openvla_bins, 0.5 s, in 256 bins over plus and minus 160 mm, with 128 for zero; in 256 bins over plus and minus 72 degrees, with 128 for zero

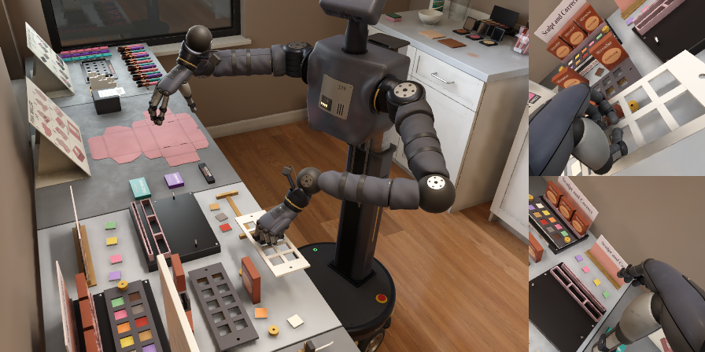R -252 -175 1373, -1 83 56, -76 36 -54, 96, tips 15 -12 123, 21 106 124, 4 106 125, -13 107 122, -28 104 102. L 15 189 1349, -2 83 56, 91 -21 35, 0, tips 17 -36 106, 18 -57 108, 6 -45 63, -10 -42 56, -22 -41 51. Base. Camera 1019, 1 -83 -56

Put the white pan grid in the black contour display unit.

128 128 128 128 128 128 255 128 128 128 128 128 128 128 128 128 128 128 128 128 128 128 59 76 147 129 128 128 0 128 128 128 128 128 128 128 128 128 127 127 127 128 128 128 128 128 128
